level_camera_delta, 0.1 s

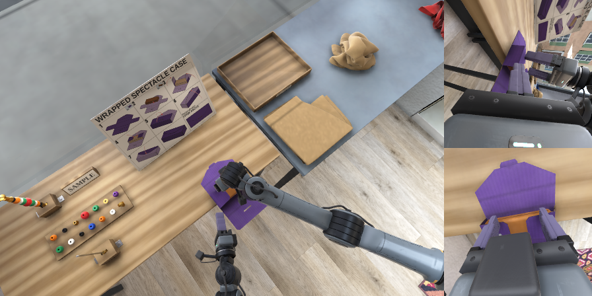R 18 1003 202, -9 99 11, 79 0 62, 83. L -8 1000 67, -14 36 92, 15 -91 38, 0. Base. Camera 1872, 0 95 32, 100 0 0

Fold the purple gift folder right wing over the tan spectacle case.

R504507500500500500499 L517523462508491499540 B500500500
